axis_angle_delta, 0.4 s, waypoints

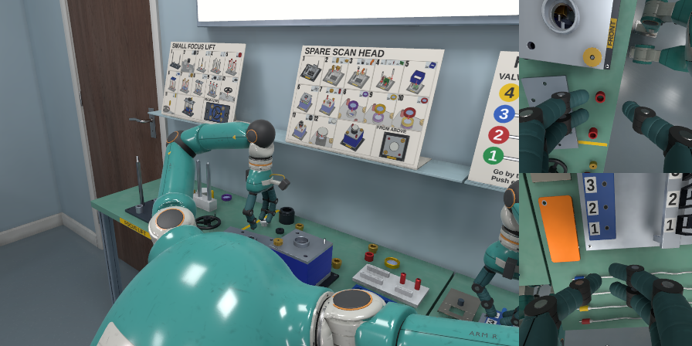R 367 -402 157, 1 0 -100, -1 -100 0, 7, tips 0 -13 146, 12 12 147, -12 12 147. L 328 158 182, -1 0 -100, -100 -9 1, 35, tips 0 27 145, 12 -26 147, -12 -26 146. Base. Camera -383 -443 651, 72 61 -34, 65 -76 0

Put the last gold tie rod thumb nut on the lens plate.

right position: 0.0 0.0 0.0; rotation: -0.98 -0.01 -0.19 0.1; gripper: 0.7; thumb: 0.0 0.0 0.0; index: 0.0 -0.1 0.0; middle: 0.0 0.0 0.0
left position: 0.0 4.9 -1.3; rotation: 0.00 0.00 1.00 25.5; gripper: 3.9; thumb: 0.0 0.2 0.0; index: 0.0 -0.2 0.0; middle: 0.0 -0.2 0.0
base: 0.0 0.0 0.0
